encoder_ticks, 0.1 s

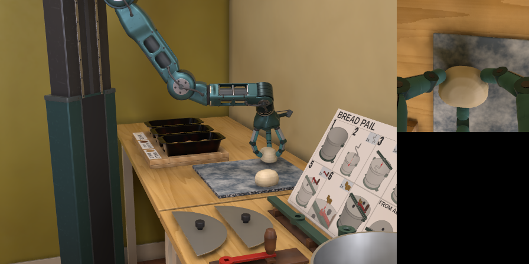R joints -31 26 64 47 -79 93, 446 327 55, 4 15 -99, 36 -92 -13, 54, tips 0 -35 153, 31 18 152, -31 18 153. Torso joints 745. Base. Camera 1064 -1164 529, -51 83 -24, 86 52 -1
1699,2345,2776,2577,1148,3105,54,0,-35,153,31,18,152,-31,18,153,745,0,0,2048

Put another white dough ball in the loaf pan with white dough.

1699,2342,2842,2571,1100,3148,38,0,-32,152,28,16,152,-27,16,152,745,0,0,2048
